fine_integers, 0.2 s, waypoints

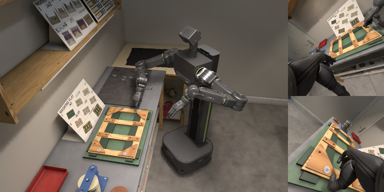R 521 -27 88, 1 0 -100, 81 58 1, 22, tips 13 16 91, 13 63 92, 5 37 62, -8 34 56, -18 34 49. L 421 332 226, 0 0 -100, -96 26 0, 81, tips 13 10 103, 18 -89 104, 3 -90 105, -11 -90 102, -24 -88 86. Base. Camera 1125 1256 1243, -36 -71 -60, -88 48 -3
52076,-2656,8834,14356,27848,58,2159,1349,1599,9099,1341,6337,9166,539,3698,6209,-803,3373,5553,-1834,3360,4896,42128,33198,22566,19069,-24952,-8,8060,1263,1033,10330,1774,-8903,10426,338,-8953,10525,-1054,-9010,10210,-2367,-8788,8574,0,0,0

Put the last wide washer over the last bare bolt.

49799,-8078,10984,14006,28085,37,2117,1360,1572,9100,1312,6346,9177,541,3699,6218,-803,3376,5580,-1733,3262,5052,42129,33161,22582,19077,-24959,-27,8060,1263,1033,10330,1774,-8903,10426,338,-8953,10525,-1054,-9010,10210,-2367,-8788,8574,-17,-9,-2
